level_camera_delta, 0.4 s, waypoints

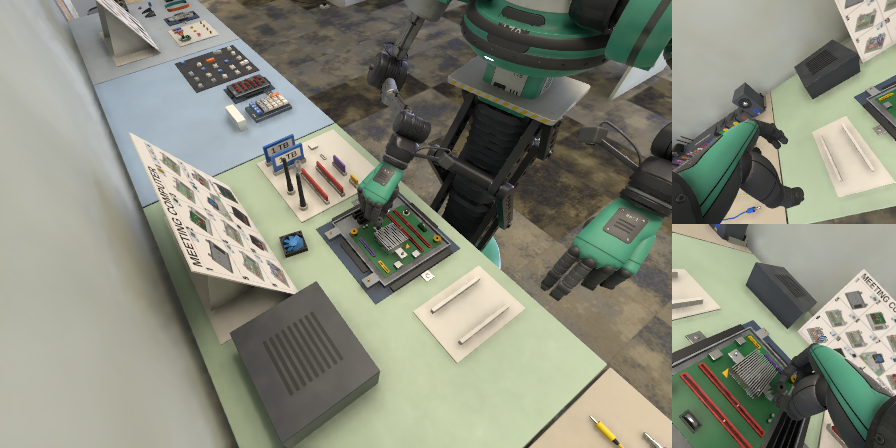R 72 648 516, -5 100 -6, -66 -8 -74, 5, tips 13 33 124, 17 60 125, 6 45 70, -10 42 62, -21 41 56. L 337 491 274, -1 100 0, 73 0 68, 68, tips 15 -5 125, 23 -88 126, 6 -89 126, -10 -40 66, -21 -39 59. Base. Camera 703, -4 79 61, 100 5 0

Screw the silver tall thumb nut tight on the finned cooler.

R500500500500500500506t504496499i498506500m500500500l500500500 L500500500500500500499t500500500i500500500m500500500r500500500l500500499 B500500500
